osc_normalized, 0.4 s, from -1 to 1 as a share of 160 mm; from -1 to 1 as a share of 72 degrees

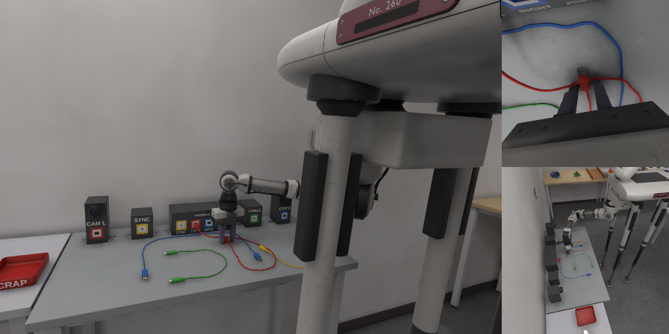R 673 130 13, -1 0 -100, 9 -100 0, 29. Base. Camera -228 430 468, 91 -38 -18, -38 -92 6

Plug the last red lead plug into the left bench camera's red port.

[0.175, 0.017, 0.000, 0.004, -0.014, 0.000, 0.48, 0.000, 0.000, 0.000]
